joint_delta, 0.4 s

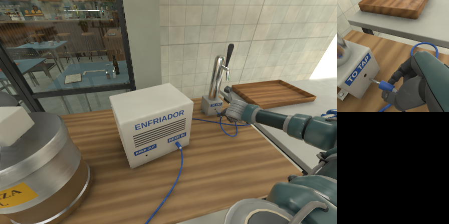R joints 84 110 -102 97 -139 50 -41, 361 -712 48, 66 -12 -74, -33 -93 -14, 5, tips 18 32 125, 16 58 125, 7 45 63, -10 43 56, -22 42 51. Torso joints 587. Base. Head -44 36. Camera 114 -67 525, 58 -56 -59, -70 -72 0

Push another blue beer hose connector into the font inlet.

R498499502493504491489495t500521493i504480492m500500500r500499500l501499501 B500500500
